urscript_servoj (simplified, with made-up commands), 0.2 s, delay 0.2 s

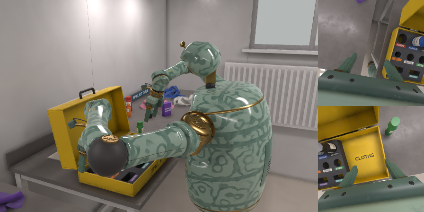R joints 132 47 -112 128 -113 90 -129, 439 -184 196, 26 1 -97, 0 -100 -1, 80. L joints 126 74 -107 130 120 -101 87, 428 317 184, 26 0 -96, 1 -100 0, 80. Torso joints 287. Base. Camera -171 1005 667, 41 -86 -30, -91 -43 -1
right: servoj([2.3017, 0.8263, -1.9532, 2.2278, -1.9654, 1.5676, -2.2493])
right: rq_move(69)
left: servoj([2.2007, 1.2927, -1.8635, 2.2630, 2.0888, -1.7603, 1.5221])
left: rq_move(70)
set_torso([0.287])
set_base([0.000, 0.000, 0.0000])

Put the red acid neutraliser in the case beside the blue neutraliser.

right: servoj([2.3019, 0.8313, -1.9545, 2.2295, -1.9661, 1.5666, -2.2517])
left: servoj([2.2018, 1.2889, -1.8635, 2.2645, 2.0897, -1.7615, 1.5275])
set_base([0.001, -0.027, -0.0001])
